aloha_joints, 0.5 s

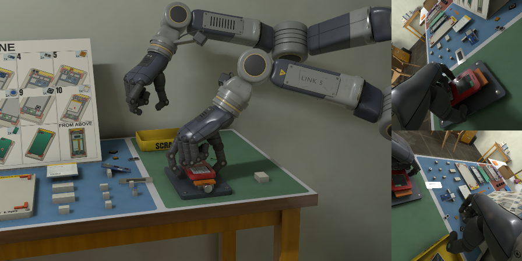R joints 33 79 -60 43 83 -72 -40, 683 -259 100, 0 0 -100, 73 68 0, 29, tips 16 16 107, 16 77 108, 6 43 74, -10 40 66, -21 39 59. L joints -59 58 49 62 -57 -70 24, 595 -68 22, 0 2 -100, -99 -14 -1, 40, tips 15 -9 117, 15 -85 118, 6 -44 70, -10 -40 61, -21 -39 55. Torso joints 490. Camera 704 916 375, -10 -96 -26, -99 11 -1
[-1.024, 1.019, 0.857, 1.084, -1.000, -1.224, 0.413, 0.42, 0.015, -0.009, 0.117, 0.015, -0.085, 0.118, 0.006, -0.044, 0.070, -0.010, -0.040, 0.061, -0.021, -0.039, 0.055, 0.572, 1.375, -1.041, 0.746, 1.450, -1.259, -0.705, 0.30, 0.016, 0.016, 0.107, 0.016, 0.077, 0.108, 0.006, 0.043, 0.074, -0.010, 0.040, 0.066, -0.021, 0.039, 0.059, 0.490]

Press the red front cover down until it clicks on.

[-1.032, 1.054, 0.871, 1.110, -1.008, -1.250, 0.392, 0.43, 0.015, -0.008, 0.117, 0.015, -0.084, 0.118, 0.006, -0.044, 0.074, -0.010, -0.040, 0.066, -0.021, -0.039, 0.059, 0.572, 1.376, -1.041, 0.746, 1.450, -1.259, -0.705, 0.31, 0.016, 0.016, 0.107, 0.016, 0.078, 0.108, 0.006, 0.043, 0.073, -0.010, 0.041, 0.065, -0.021, 0.039, 0.059, 0.490]
